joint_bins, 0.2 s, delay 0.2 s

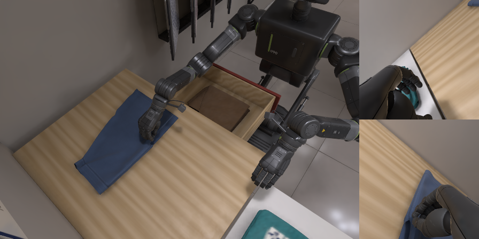R joints 74 14 -23 54 21 -68 11, 775 -232 226, 17 0 -99, 99 0 17, 0, tips 15 44 124, 21 54 126, 4 51 125, -12 51 121, -27 53 109. L joints 83 40 -56 90 48 -74 36, 668 214 289, 17 -2 -98, -98 10 -17, 55, tips 15 -12 124, 21 -81 126, 4 -82 126, -13 -83 122, -28 -85 110. Torso joints 181. Base. Camera 1080 252 1110, -41 -41 -81, -64 77 -6

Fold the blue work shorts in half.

123 129 128 128 127 132 128 0 128 128 128 128 128 128 128 128 128 128 128 128 128 128 128 128 128 128 128 128 128 128 147 128 128 128 128 128 128 128 128 128 128 128 128 128 128 128 128 128 128 128
